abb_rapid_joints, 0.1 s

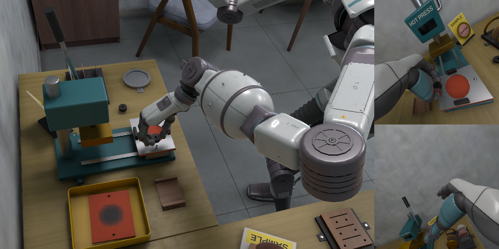R joints 59 29 -9 124 55 -64 63, 715 -91 432, 22 89 -41, 96 -12 25, 119, tips 21 -14 152, 30 130 154, 6 130 155. L joints 116 66 -109 129 -140 79 -81, 623 301 109, 0 0 -100, -90 -44 0, 19, tips 22 -37 153, 34 -77 154, 9 -77 154. Torso joints 456. Camera 621 1085 1017, -7 -68 -73, -100 1 9
T_ROB_R: MoveAbsJ [59.3,28.8,-8.6,123.7,55.1,-64.2,63.3], vmax, fine, tool0;
T_ROB_R: g_MoveTo 119.0;
T_ROB_R: Set_thumb [21.3,-13.6,151.9];
T_ROB_R: Set_index [29.9,129.6,153.6];
T_ROB_R: Set_middle [5.7,130.2,154.5];
T_ROB_L: MoveAbsJ [115.7,66.3,-108.5,128.7,-139.7,78.5,-81.3], vmax, fine, tool0;
T_ROB_L: g_MoveTo 19.1;
T_ROB_L: Set_thumb [21.6,-37.4,152.9];
T_ROB_L: Set_index [34.1,-76.9,154.3];
T_ROB_L: Set_middle [9.2,-77.0,154.3];
Set_torso [455.5];

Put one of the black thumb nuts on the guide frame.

T_ROB_L: MoveAbsJ [115.2,67.1,-108.8,128.8,-140.3,78.2,-81.5], vmax, fine, tool0;
T_ROB_L: g_MoveTo 4.2;
T_ROB_L: Set_thumb [22.7,-50.2,149.0];
T_ROB_L: Set_index [32.9,-70.5,152.4];
T_ROB_L: Set_middle [8.8,-70.8,152.1];
